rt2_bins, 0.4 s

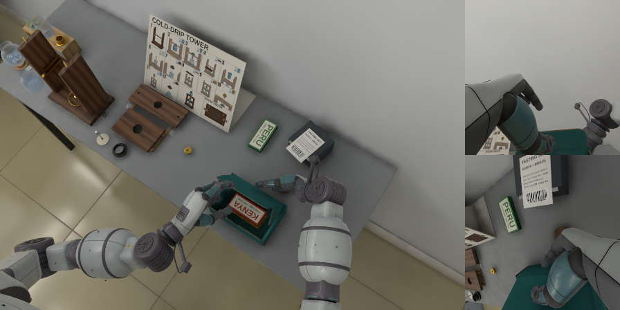R 733 -128 102, -34 91 -24, 45 -7 -89, 28, tips 21 25 153, 22 92 155, 9 54 93. L 589 -87 287, 71 -46 -53, -66 -16 -73, 38, tips 21 -17 153, 22 -98 155, 9 -55 93. Base. Camera 290 -377 1461, 33 26 -91, 46 -88 -9

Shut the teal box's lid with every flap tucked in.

0 127 132 127 128 130 131 196 128 128 128 128 128 128 128 128 128 129 125 129 133 125 127 172 128 128 128 128 128 128 128 128 128 128 128 128
